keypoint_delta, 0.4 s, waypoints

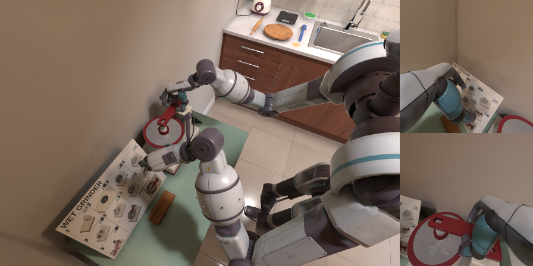R -102 752 685, -19 91 -37, -90 -1 45, 20, tips 24 29 134, 27 85 136, 9 55 79. L -136 666 367, -36 82 45, 80 2 60, 45, tips 21 -13 153, 21 -103 155, 9 -54 93. Base. Camera 1030, 4 81 59, 100 -4 0

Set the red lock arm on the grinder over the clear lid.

R501503500486501507513501494t502517493i502483492m500500500 L500500500504500503497500498t500500500i501500500m500500500 B500500500
